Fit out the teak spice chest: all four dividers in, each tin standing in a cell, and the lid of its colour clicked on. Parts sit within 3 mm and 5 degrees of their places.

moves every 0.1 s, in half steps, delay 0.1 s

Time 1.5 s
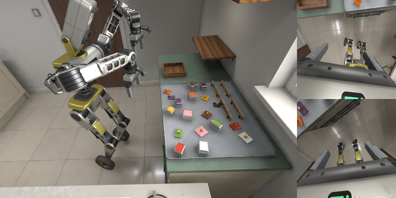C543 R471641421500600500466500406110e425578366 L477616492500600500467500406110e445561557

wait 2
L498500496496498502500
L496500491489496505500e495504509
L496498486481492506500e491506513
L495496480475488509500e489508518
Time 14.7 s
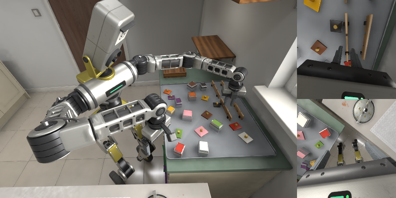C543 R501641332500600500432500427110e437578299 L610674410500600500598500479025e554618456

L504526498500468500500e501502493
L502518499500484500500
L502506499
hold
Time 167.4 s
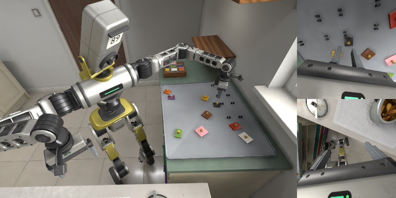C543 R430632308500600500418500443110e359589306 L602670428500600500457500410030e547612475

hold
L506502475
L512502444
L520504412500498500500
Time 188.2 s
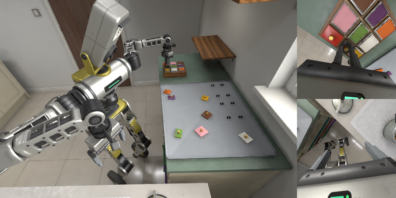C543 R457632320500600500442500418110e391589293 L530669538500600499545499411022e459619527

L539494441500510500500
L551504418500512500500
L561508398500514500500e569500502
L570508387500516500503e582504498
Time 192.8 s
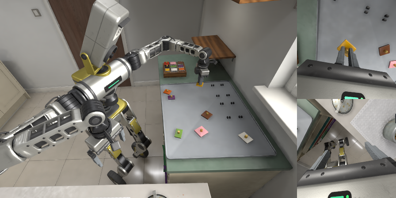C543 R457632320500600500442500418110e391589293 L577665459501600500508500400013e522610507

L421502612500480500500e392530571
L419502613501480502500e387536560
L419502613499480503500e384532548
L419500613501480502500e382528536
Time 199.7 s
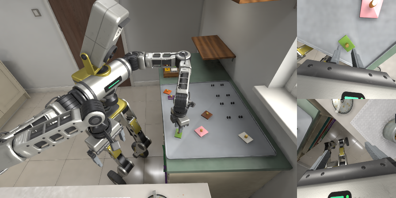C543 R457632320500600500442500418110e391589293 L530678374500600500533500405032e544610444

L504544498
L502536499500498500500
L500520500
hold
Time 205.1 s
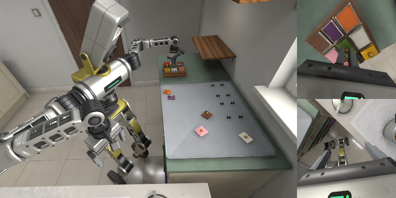C543 R457632319500600500442500418110e391589293 L544674538500600500421501439013e473619528

L500524500
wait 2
L500512500
L500504500498500501514
L500502500498500501509e497506499
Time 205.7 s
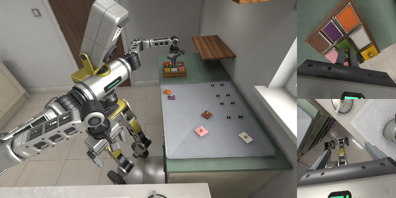C543 R457633319500600500442500418110e391589293 L544675538500600500421500439014e473619528

Le502506499
hold
hold
hold
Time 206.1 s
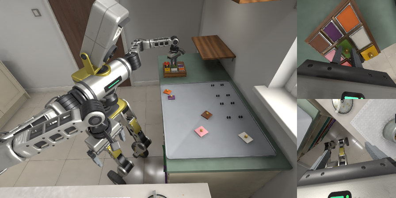C543 R457632320500600500442500419110e391589293 L544675538500600500421500439027e473620528

hold
hold
L498496501
L499472498
L501450493
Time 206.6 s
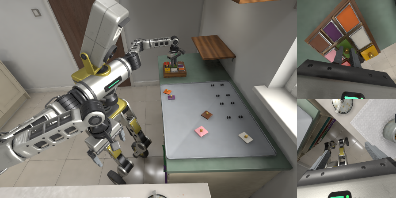C543 R457632320500600500442500418110e391589293 L544674538500600500421500439022e473620528

L505458478
L511478462500498500503
L519494435
L524502408500496500500e525506497
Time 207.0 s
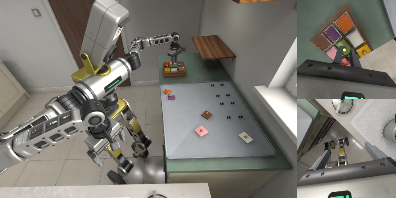C543 R457632320500600500442500419110e391589293 L545666534500600500421500439024e474618528

L530504386500494500500e540506495
L534506375500494500500e550502493
L534506371500494500500
L535506368500494500503
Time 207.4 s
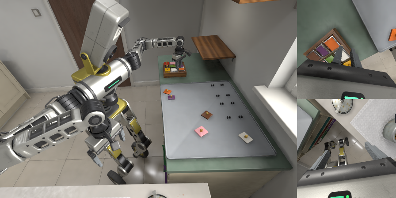C543 R457632320500600500442500418110e391588293 L551667511500600500423500436025e481619527

L533506369498494501500
L533506369498494501500
L534506371498492501500
L535506368499492498500
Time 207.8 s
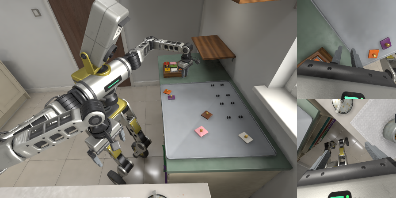C543 R457632320500600500442500418110e391588293 L559668483500600501426500433028e499615522

L535506368499494498500
L533506369498494501503
L534506371498494501500
L536504370499494498500
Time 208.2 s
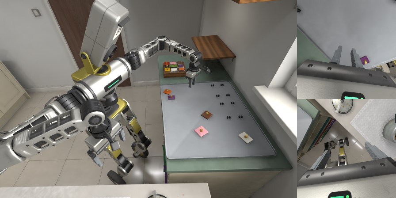C543 R457632320500600500442500418110e391588293 L565670458500600500429500429029e520610509

L536506370499494498500e573484399
L533506373499494498500
L528502393499494498500
L521504416
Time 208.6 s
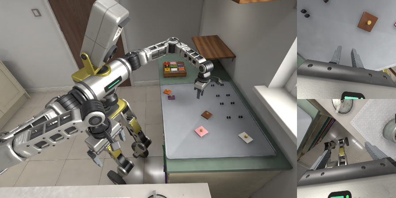C543 R457632320500600500442500418110e391589293 L573671431500600500433500426031e536607488

L519508430498498501500
L517512435498498501500
L515526450499498498500
L510538465499498498500
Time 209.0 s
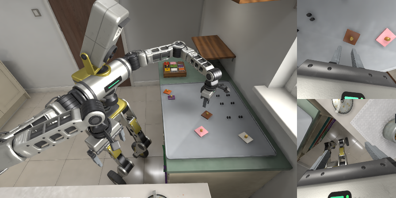C543 R457632320500600500442500418110e391589293 L578673411499600500435499424031e542608472

L505528482
L502510495
hold
hold
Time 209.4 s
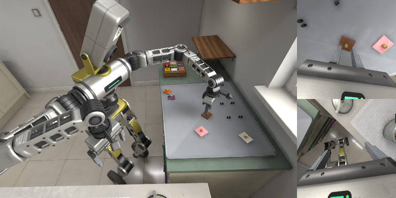C543 R457632320500600500442500418110e391589293 L579678406500600500436500423031e543610467

L500520500
L502538499500498500500e503508492
L502542499
L502532499
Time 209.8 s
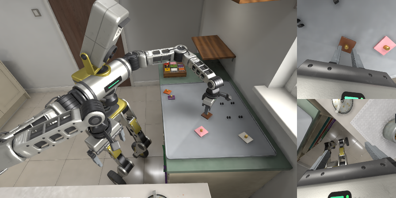C543 R457632320500600500442500418110e391589293 L579682406500600500436500423031e543611466

L500520500
L500508500
hold
L500500500500500500469
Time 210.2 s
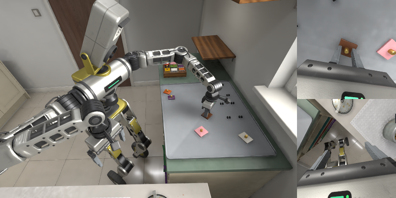C543 R457632320500600500442500418110e391589293 L580687406500600500436500423031e543613465

hold
hold
hold
hold
hold
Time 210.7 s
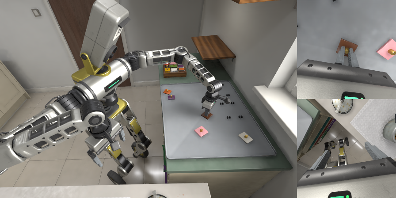C543 R457632320500600500442500418110e391589293 L580687406500600500436500423013e543613465

L500468500
L499434503
L497406517500498500500
L494400536500494500500
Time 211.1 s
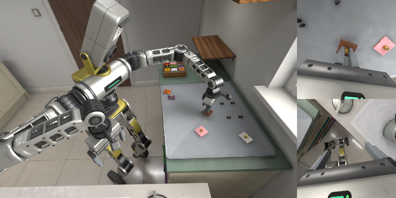C543 R457632320500600500442500418110e391589293 L580680406500600500436500423013e543611467

L494426551500492500500
L492466561501490502500e483482554
L491492572503488501500
L490498586500486500500
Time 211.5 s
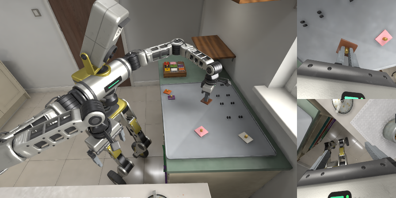C543 R457632320500600500442500418110e391589293 L578665418500600500441500419013e540605477

L488500609500482500500
L483500628500478500500
L482500635501478502500
L481500638501478502500
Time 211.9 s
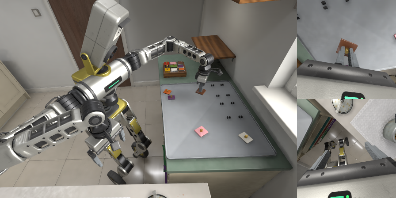C543 R457632320500600500442500418110e391589293 L575665438501600500452500412013e531607496

L484500639500478500500
L482500640500476500500
L483500637503476501500
L481502638503478501500
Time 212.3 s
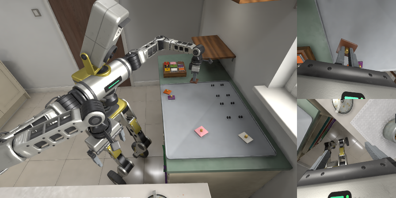C543 R457632320500600500442500418110e391589293 L571665472500600499469499405013e515612513

L483502637500478500500e430522538
L482500640500476500500e437520531
L484500639500476500500e444518523
L483500637503478501500e453512517
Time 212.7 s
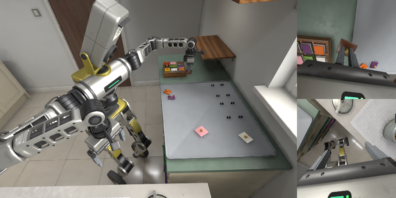C543 R457632320500600500442500418110e391589293 L567665501500600499486499401013e499616522

L483500637503478501500e466508511
L484500635502478499500e479506507
L485500618502480499500
L490500599502484499500
